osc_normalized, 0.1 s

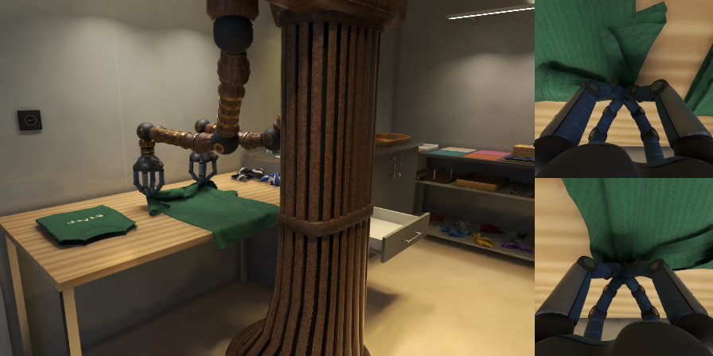R 739 -100 869, 7 0 -100, 70 71 5, 12, tips 0 -16 174, 11 0 172, -1 15 173, -13 0 172. L 714 216 867, 3 0 -100, -71 71 -2, 7, tips 0 14 174, 12 1 173, 0 -13 173, -13 0 173. Base. Camera -834 1048 1319, 68 -70 -22, -72 -69 0

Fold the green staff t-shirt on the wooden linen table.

[0.045, 0.000, -0.006, -0.006, -0.021, 0.001, 1.00, 0.000, 0.000, 0.000, 0.000, 0.000, 0.000, 0.000, 0.000, 0.000, 0.000, 0.000, 0.000, 0.047, 0.000, -0.003, -0.004, -0.006, 0.000, 1.00, 0.000, 0.000, 0.000, 0.000, 0.000, 0.000, 0.000, 0.000, 0.000, 0.000, 0.000, 0.000, 0.000, 0.000, 0.000]
